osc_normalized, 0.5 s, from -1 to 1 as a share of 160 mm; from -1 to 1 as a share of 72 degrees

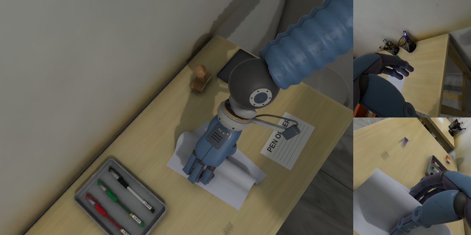R 370 -563 16, -1 -1 -100, 77 64 -1, 56, tips 13 5 146, 22 71 140, 6 81 141, -11 85 137. L 752 -4 240, 0 0 -100, -100 0 0, 116, tips 15 27 139, 23 -111 142, 6 -111 142, -10 -112 137. Camera 416 -374 670, 5 -44 -90, -99 8 -10

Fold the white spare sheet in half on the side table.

[-0.004, -0.012, 0.057, -0.006, 0.007, -0.001, 0.87, 0.000, -0.032, -0.002, 0.008, -0.004, 0.009, 0.000, -0.050, 0.003, 0.000, -0.045, 0.000, 0.006, 0.004, -0.003, 0.000, 0.000, 0.001, -1.00, 0.000, 0.000, 0.000, 0.000, 0.000, 0.000, 0.000, 0.000, 0.000, 0.000, 0.000, 0.000]
